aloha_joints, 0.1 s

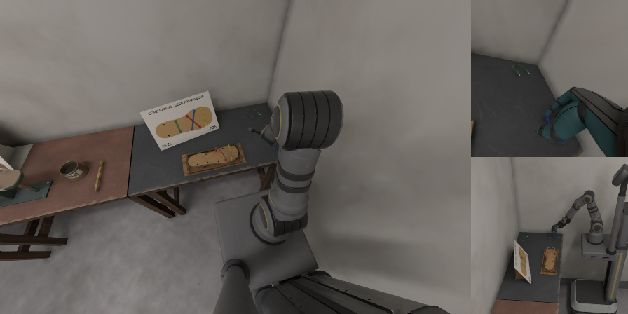R joints 0 13 -15 139 39 -13 1, 435 -114 118, 21 16 -97, 63 -77 1, 10, tips 13 23 104, 13 55 105, 5 37 62. Torso joints 565. Base. Camera 5 142 741, 49 -12 -86, -24 -97 0
[0.007, 0.233, -0.260, 2.422, 0.677, -0.226, 0.018, 0.13, 0.013, 0.023, 0.104, 0.013, 0.055, 0.105, 0.005, 0.037, 0.062, 0.565, 0.000, 0.000, 0.000]

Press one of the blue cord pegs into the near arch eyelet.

[0.177, 0.250, -0.165, 2.445, 0.536, -0.304, 0.289, 0.13, 0.012, 0.023, 0.104, 0.012, 0.055, 0.105, 0.005, 0.037, 0.062, 0.565, 0.000, 0.000, 0.000]
